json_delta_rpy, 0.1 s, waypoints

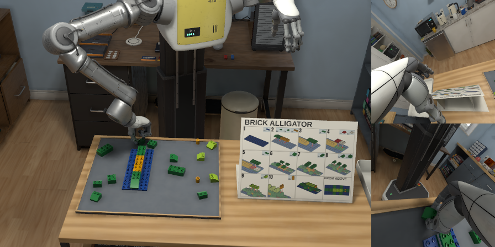R 276 -337 31, -1 0 -100, -42 91 0, 14, tips 15 29 134, 16 72 135, 7 47 78, -11 44 70. L 578 96 552, 0 0 -100, -100 0 0, 104, tips 9 10 133, 25 -112 135, 6 -113 135, -11 -113 131. Base. Camera 1781 -711 1222, -76 29 -58, 36 93 1

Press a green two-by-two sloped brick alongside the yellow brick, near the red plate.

{"right": {"position": {"x": -0.2, "y": 0.0, "z": 0.2}, "grip": 0.00, "thumb": {"thumb_x": 1.8, "thumb_y": 27.1, "thumb_z": -8.7}, "index": {"index_x": 4.0, "index_y": -26.1, "index_z": -9.6}, "middle": {"middle_x": -0.1, "middle_y": -0.1, "middle_z": -2.1}, "ring": {"ring_x": 0.0, "ring_y": -0.1, "ring_z": -1.3}}, "left": {"position": {"x": 0.4, "y": -0.7, "z": -0.1}, "rotation": {"roll": -0.1, "pitch": -0.1, "yaw": 0.0}}, "base": {"forward": 0.0, "left": 0.1, "turn_left": 0.0}}
